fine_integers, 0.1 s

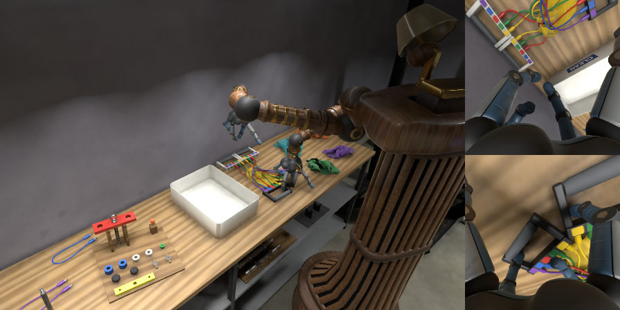R 448 280 21, 1 0 -100, 71 71 0, 163, tips 0 -148 155, 81 0 179, 0 35 132, -80 1 179. L 594 576 275, 0 0 -100, -79 -61 0, 165, tips 0 150 153, 17 0 179, 0 -34 132, -15 0 179. Base. Camera -901 1089 1170, 80 -26 -54, -28 -96 5
44826,27974,2118,12043,28956,46,16289,0,-14799,15482,8090,47,17926,19,3451,13192,-7971,72,17885,59402,57633,27509,28183,-13861,-9,16504,0,15040,15285,1719,32,17878,7,-3424,13225,-1472,29,17912,0,0,0

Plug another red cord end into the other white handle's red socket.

44406,26208,2129,13173,28466,22,16269,0,-14803,15477,7790,-53,17826,24,3471,13213,-7962,-45,17839,59412,57633,27509,28186,-13861,-9,16508,0,14995,15236,1750,32,17830,6,-3370,13272,-1536,87,17883,10,5,-1
